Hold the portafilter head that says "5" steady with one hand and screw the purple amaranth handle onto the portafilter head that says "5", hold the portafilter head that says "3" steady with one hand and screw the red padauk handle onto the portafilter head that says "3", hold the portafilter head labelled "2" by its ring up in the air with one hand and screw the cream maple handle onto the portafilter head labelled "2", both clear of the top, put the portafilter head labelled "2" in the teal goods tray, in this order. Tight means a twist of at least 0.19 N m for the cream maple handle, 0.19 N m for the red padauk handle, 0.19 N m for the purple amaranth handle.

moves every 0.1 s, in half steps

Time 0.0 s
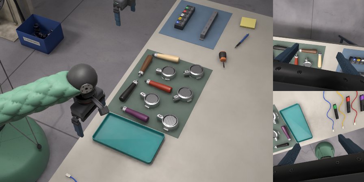C551 R456756420500600500446500416110e335716385 L481773579500600500554500584110e407694681

R496498499 L496496499
hold
L497496504
L499496506
L499496508498498500500
R496496499 L500496512498496500500
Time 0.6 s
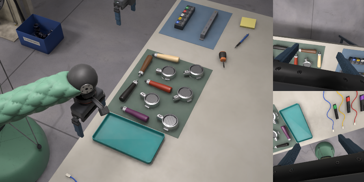C551 R456756420500600500446500416110e335716385 L481773581500600499553501585110e406695682

L501496516498494500500
L503496519498494500500
L504498521498494500500
L504498525498494500500
L503500527496492499500
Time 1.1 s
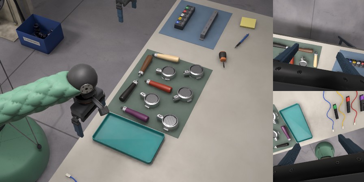C551 R456756420500600500446500416110e335716385 L483774586500600497548503587110e404700686

L505500527496492499500
L507502530496492499500
L505504531496490501500
L505506531496490501500
L505508531494490501500
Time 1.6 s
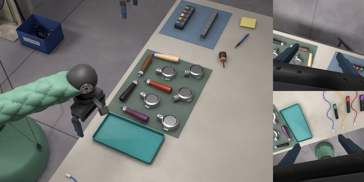C551 R456756420500600500446500416110e335716385 L486776595500600492540507591110e401710693

L505510529494490501500
L505514529493490503500
L503516527493490503500
L502520525493490503500
L500522522493490503500
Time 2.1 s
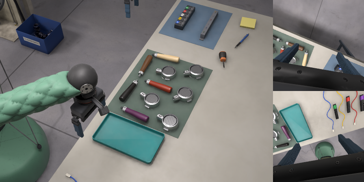C551 R456756420500600500446500416110e335716385 L488781601499599486532514594110e399723699

L501522518493490503500e505542505
L500526512493492505500e512560502
L501530506493492505500e516582501
L502532500493492505500e516594501
L501530492491494505500e523604494
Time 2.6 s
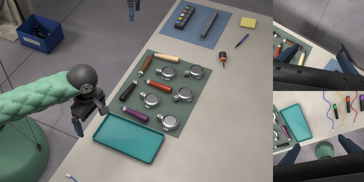C551 R456756420500600500446500416110e335716385 L491790603495597477522523595110e398734701

L503532482491496505500
L505534472493496505500
L506530467493496505500e538634468
L505530460491498505500e532612467
L504524452491500505500e536604460
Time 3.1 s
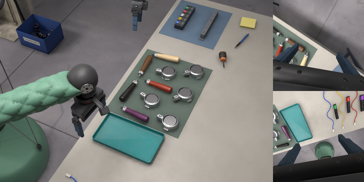C551 R456756420500600500446500416110e335716385 L493800594491595469518532593110e404757697

L503526446493500505500e541600450
L505520438495500503500e545590443
L504516432495502503500e548580437
L505512426495504503500e548572433
L504510421495504503500e549564429
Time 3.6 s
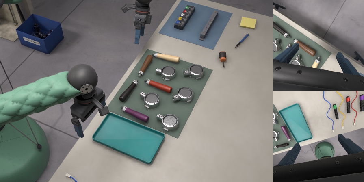C551 R456756420500600500446500416110e334716385 L496806575486593465519537591110e414776685

L500504417495504503500e550554425
L497498412497504504500e550548421
L498494408498506502500e551542418
L496492408498508500500e549536415
L494490408500508500500e547528415
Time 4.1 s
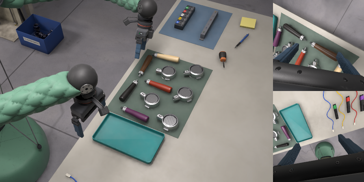C551 R456756420500600500446500416110e334716385 L496806550482592464523539589110e426786667

L494486408502508498500e548520413
L492484409503508496500e546514413
L490486409503508496500e544510412
L489486413505510497500e541502414
L486488418507510495500e539498414
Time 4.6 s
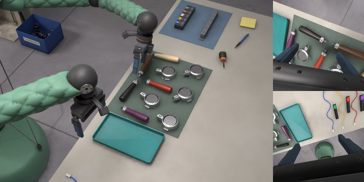C551 R456756420500600500446500416110e334715385 L494803526481593470532535588110e438787646

L486488420509510493500e537490417
L487488425509510493500e535486419
L488488431509508493500e530488422
L487490435510508492500e527484426
L486488439510510492500e525482427
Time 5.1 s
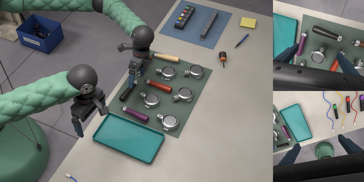C551 R456756420500600500446500416110e334715385 L492801506485597480541524588110e446783628

L485486445510510492500e523480429
L487488447510508492500e520480430
L490488452510506492500e517480436
L489486457510506492500e515480440
L488484461508506491500e514478444
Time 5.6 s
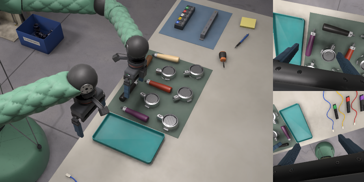C551 R456756420500600500446500416110e334715385 L489798492491599491549512586110e451776614

L488486463508506491500e511480447
L489486468507504493500e509484451
L491486470507504493500e508482453
L492490476505504493500
L493488481505504495500
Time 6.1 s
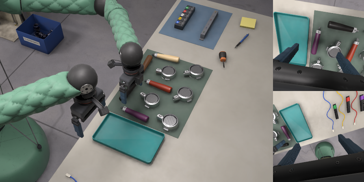C551 R456756420500600500446500416110e334715385 L488796484497600497553504585110e454770605

L495490485505502497500
L494490487503502496500e503490470
L496490489503502496500
L495492493
hold
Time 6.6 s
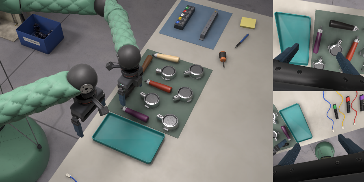C551 R456756420500600500446500416110e334715385 L487795482499600500555500584110e454767601

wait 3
L496494499
L494494499
L494494499
hold
hold
